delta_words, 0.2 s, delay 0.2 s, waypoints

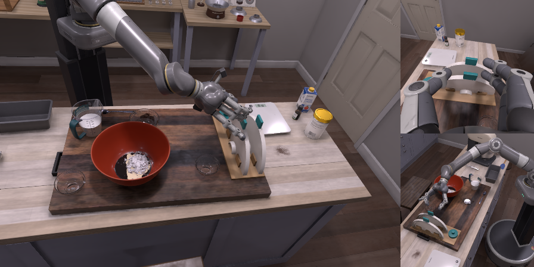R 207 594 717, 86 47 19, 25 -5 -97, 67, tips 0 -48 176, 30 42 178, 0 42 178, -30 124 158. Base. Camera 852, 9 72 69, 99 -12 0

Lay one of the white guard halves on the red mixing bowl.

R right 27 up 8 near 8 tipaway 5 cw 3 tipright 7 close 12t500506499i500496499m500496499r500500500 B500500500
